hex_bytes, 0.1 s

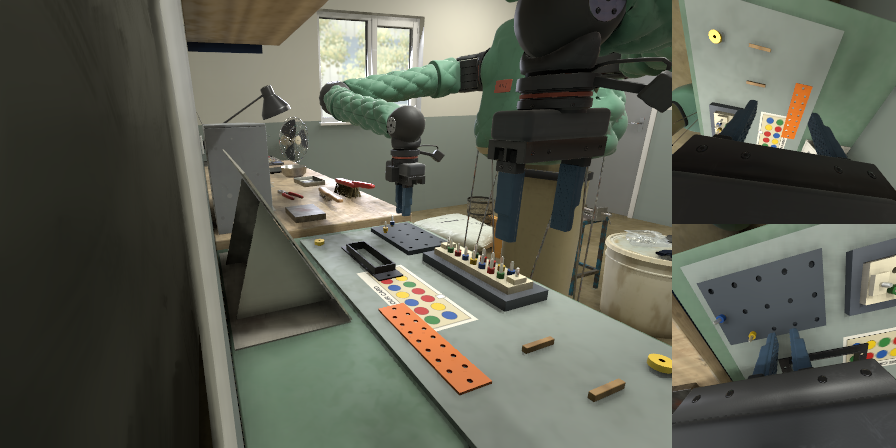R 164 233 851, 0 100 0, 36 0 -93, 18. L 217 121 366, 0 100 0, -93 0 -35, 72. Base. Camera 1193, -1 30 95, 100 3 0

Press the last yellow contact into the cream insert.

7D7725822800800800D6C80080080080080080058E800800800
